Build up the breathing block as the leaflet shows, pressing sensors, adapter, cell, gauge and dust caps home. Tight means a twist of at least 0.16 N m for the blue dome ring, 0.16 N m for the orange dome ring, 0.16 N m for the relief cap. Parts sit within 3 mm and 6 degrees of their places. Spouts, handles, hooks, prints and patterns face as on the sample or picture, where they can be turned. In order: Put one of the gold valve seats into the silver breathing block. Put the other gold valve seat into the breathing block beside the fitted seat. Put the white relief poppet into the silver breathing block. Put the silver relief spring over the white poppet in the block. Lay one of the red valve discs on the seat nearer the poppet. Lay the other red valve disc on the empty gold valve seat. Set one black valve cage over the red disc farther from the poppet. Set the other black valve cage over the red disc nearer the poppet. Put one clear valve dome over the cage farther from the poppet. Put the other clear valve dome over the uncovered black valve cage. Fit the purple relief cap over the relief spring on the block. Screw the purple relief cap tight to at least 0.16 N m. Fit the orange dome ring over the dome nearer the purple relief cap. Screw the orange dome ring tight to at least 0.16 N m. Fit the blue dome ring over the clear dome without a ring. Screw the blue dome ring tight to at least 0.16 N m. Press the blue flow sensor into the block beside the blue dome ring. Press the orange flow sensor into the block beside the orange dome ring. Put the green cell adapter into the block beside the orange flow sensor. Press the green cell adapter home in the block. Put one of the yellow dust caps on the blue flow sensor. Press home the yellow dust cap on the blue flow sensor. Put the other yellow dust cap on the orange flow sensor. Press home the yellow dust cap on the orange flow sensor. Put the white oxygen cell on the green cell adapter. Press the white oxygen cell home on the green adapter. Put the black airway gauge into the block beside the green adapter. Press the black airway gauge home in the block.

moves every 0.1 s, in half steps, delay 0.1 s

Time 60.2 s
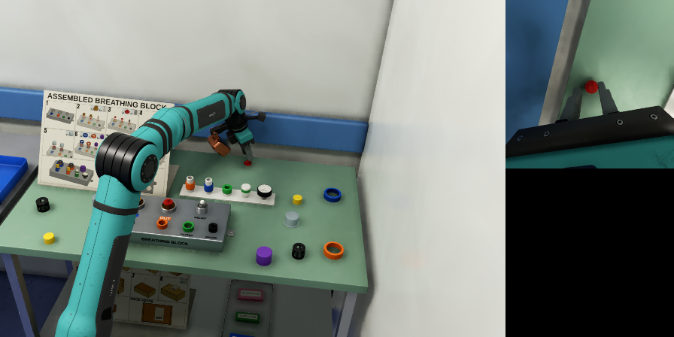C534 R506748633529595513542500409030

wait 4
R499494497
hold
hold
R497502497
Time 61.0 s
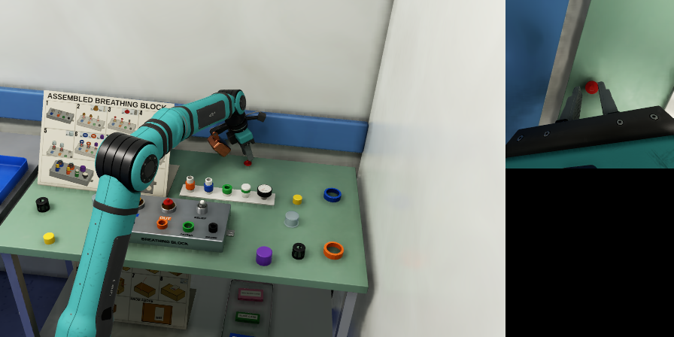C534 R506748633529595514542500409030

R498508495
R498516495
R500518496
R499518497
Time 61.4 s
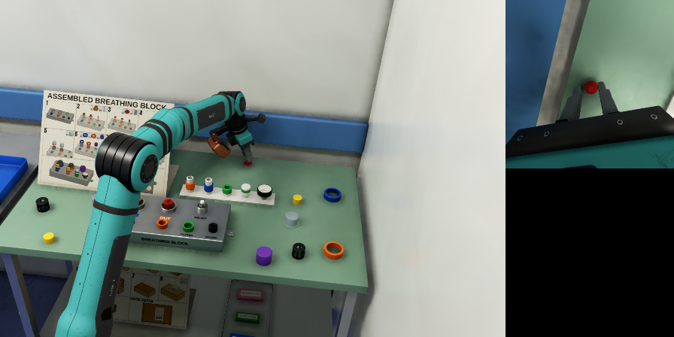C534 R506750633529595514542500409030

R499516497
R498510499
R498506499
hold
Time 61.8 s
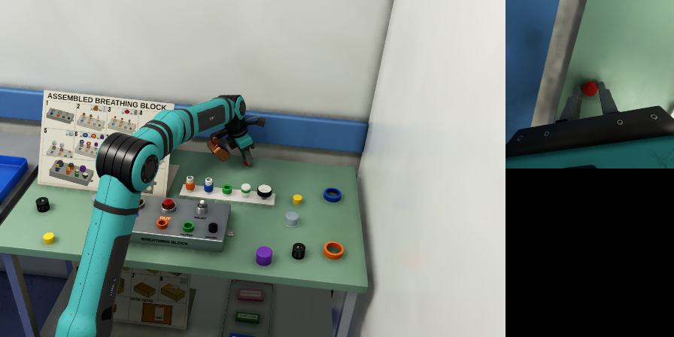C534 R506753633529595514542500409030

R499498497500500500478
hold
R499496497
hold
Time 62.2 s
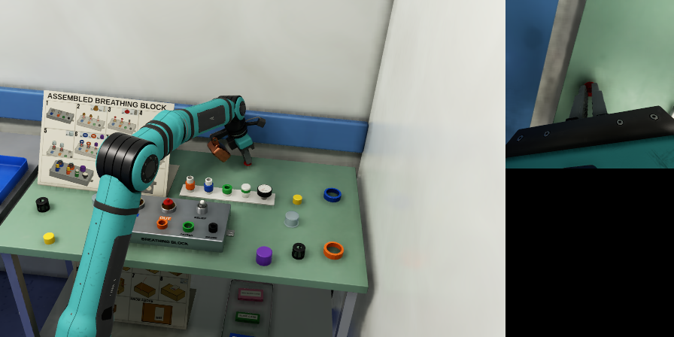C534 R506753633529595514542500409009

hold
R498496499500500500497
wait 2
R500482491
R500468480
R487446452
R470434427
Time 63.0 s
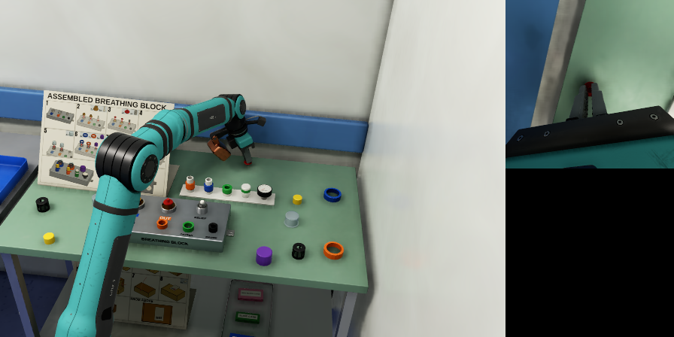C534 R506751631529595513542500409009

R445432404
R428438394
R414450390
R407458391
